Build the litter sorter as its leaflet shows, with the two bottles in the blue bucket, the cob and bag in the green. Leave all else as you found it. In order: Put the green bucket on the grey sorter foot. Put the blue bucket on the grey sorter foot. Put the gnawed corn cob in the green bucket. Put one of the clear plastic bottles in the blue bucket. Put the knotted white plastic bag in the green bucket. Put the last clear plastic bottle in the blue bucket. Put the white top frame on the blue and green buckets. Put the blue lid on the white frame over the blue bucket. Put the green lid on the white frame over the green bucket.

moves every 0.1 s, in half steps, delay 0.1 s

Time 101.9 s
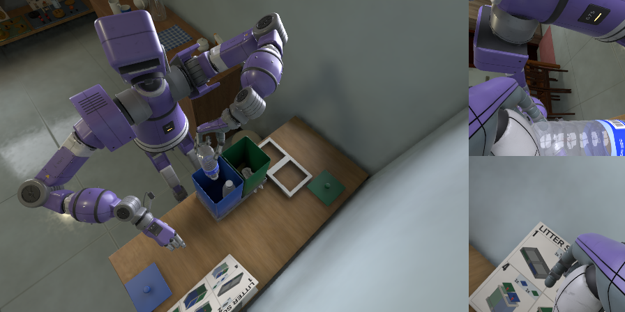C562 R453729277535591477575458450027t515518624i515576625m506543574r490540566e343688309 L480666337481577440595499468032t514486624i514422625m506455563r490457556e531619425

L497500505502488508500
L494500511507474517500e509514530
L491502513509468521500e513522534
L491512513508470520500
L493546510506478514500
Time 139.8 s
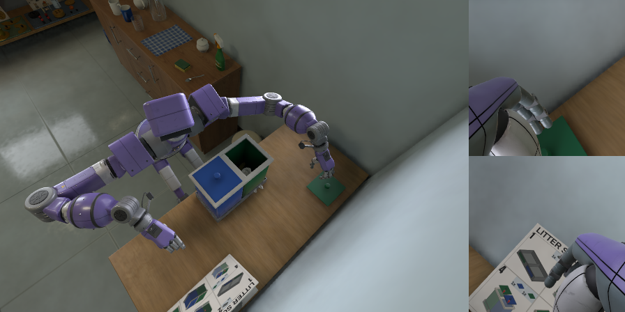C562 R453724275533592479577461449026t515519624i515575625m507543574r490540566e344698301 L605745359499600500438500578048t515485624i521422626m504421625r487421622e549719436

L582516487501462498500
L574540489501462498500
L558562493501462498500
L540576494502462496500
L522582496502464496500
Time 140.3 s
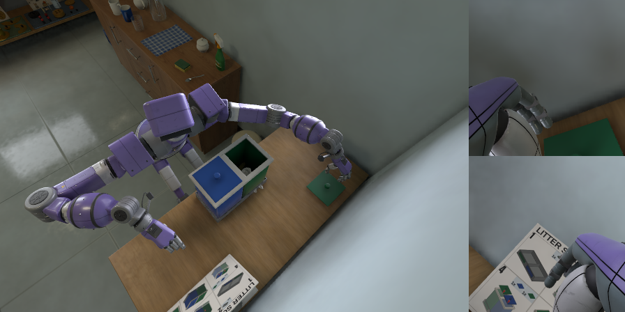C562 R453724275533592479577461449026t515519624i515575625m507543574r490540566e344698301 L624751356498600500415499553048t515485624i521422626m504421625r487421622e552720419

L513580498499468497500
L504554500499480497500
hold
L500500500
hold
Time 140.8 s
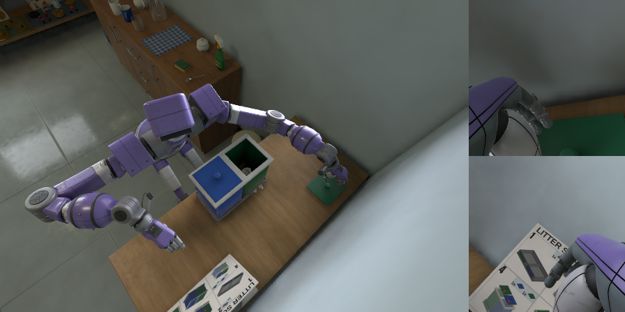C562 R453724275533592479577461449026t515519624i515575625m507543574r490540566e344698301 L628766356500600500405500533048t515485624i521422626m504421625r487421622e551726416

L500504500
L500522500500498500500e500502500
L500542500e498508499
L500552500
L498554499t500497500i500503500m500503500r500503500
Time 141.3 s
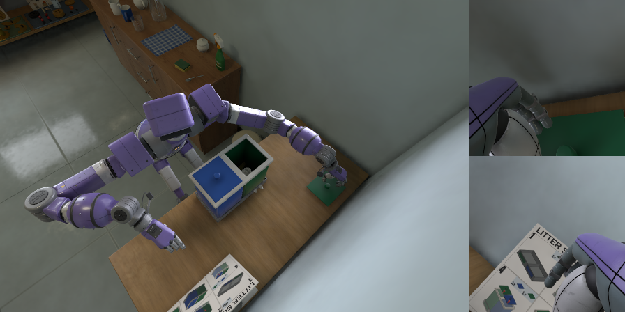C562 R453724275533592479577461449026t515519624i515575625m507543574r490540566e344698301 L628771356500600500405500532048t515485624i521422626m504421625r487421622e550726416

L500546500t500495500i500505500m500505500r500505500
L500536500i500505500m500505500r500505500
L500520500t500496500i500504500m500504500r500504500
Lt500499500m500501500
Lt500494499i500504499m500502499
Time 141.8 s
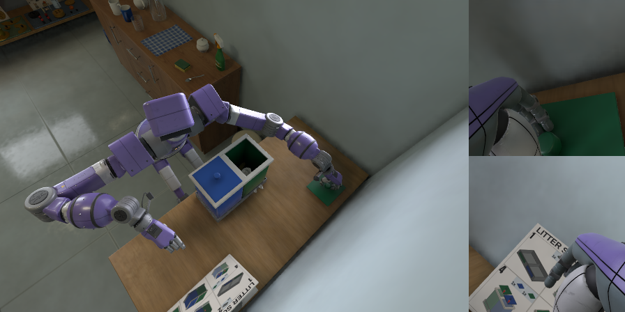C562 R453724275533592479577461449026t515519624i515575625m507543574r490540566e344698301 L628781356500600500405500532038t515480624i521427626m504427625r487427622e549731415

Lt500497500i500503500m500504500r500504500
Lt500497500i500505500m500505500r500505500
Lt500498500i500504500m500504500r500505500
Lt500497500i500505500m500505500r500505500
Lt499497500i500505500m500505500r500505500
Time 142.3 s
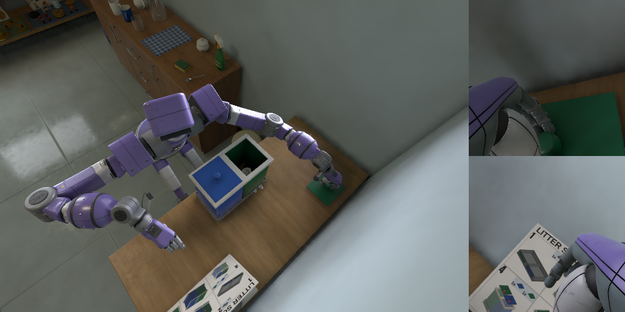C562 R453724275533592479577461449026t515519624i515575625m507543574r490540566e344698301 L628781356500600500405500532027t516475624i521434625m504432625r487432622e549731415

Lt499497500i500505500m500505500r500505500
Lt500499500i500501500m500505500r500505500
Lt500501500m500505500r500505500
Lt500499500i500503499m500500499r500505500
Lt501492498i500506498m500500499
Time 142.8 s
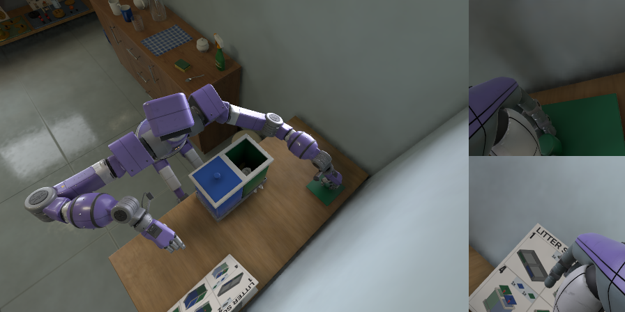C562 R453724275533592479577461449026t515519624i515575625m507543574r490540566e344698301 L628781356500600500405500532021t515474624i521437626m504439626r487440622e549731415

Lt501488497i500507498m500501499
Lt500491498i500504499
Lt500491498i500505498m500502499
Li499506498m500503499
Lt501491498
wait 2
L499468502
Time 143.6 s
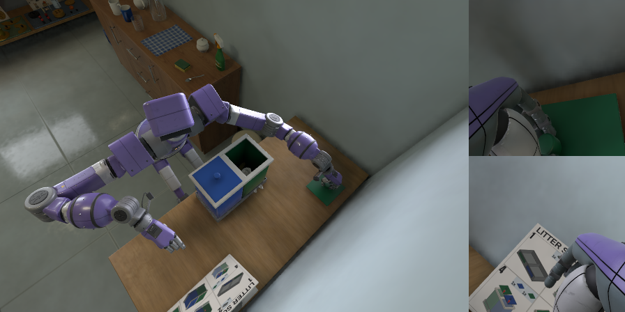C562 R453724275533592479577461449026t515519624i515575625m507543574r490540566e344698301 L628781356500600500405500532019t515473624i521438625m504439625r487444622e549731415

L500434504500504500500
L499406515500516500500
L493396526499528502500
L488392532497532501500t501488497i500508498
L480394533497532501500t501487497m500504499
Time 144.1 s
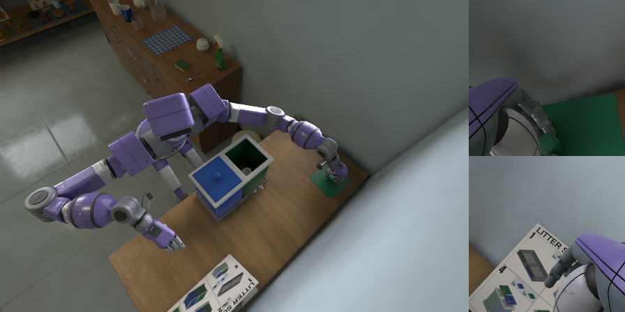C562 R453724275533592479577461449026t515519624i515575625m507543574r490540566e344698301 L627761360500600500411500545019t515473624i521438625m504439625r487444622e551725420

L469396533499532502500t501486497i500509498
L460402533499534502500t501487497e498464546
L448406534499534502500m501504498e495462552
L438412535499534502500
L427420531498534504500
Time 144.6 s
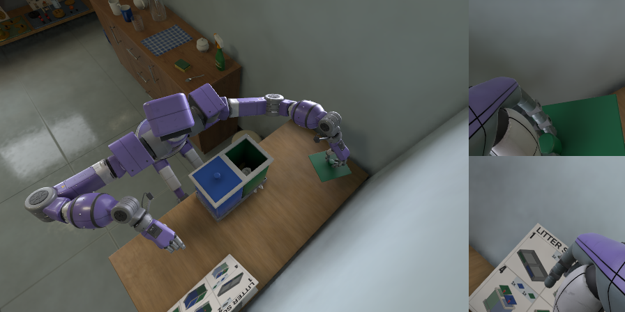C562 R453724275533592479577461449026t515519624i515575625m507543574r490540566e344698301 L616735368500600498428501569018t515472624i521438626m504439625r487444622e551715433

L417426528498534504500
L409438526498532504500
L403446525498532504500
L397454522498534504500
L398462518500534504500
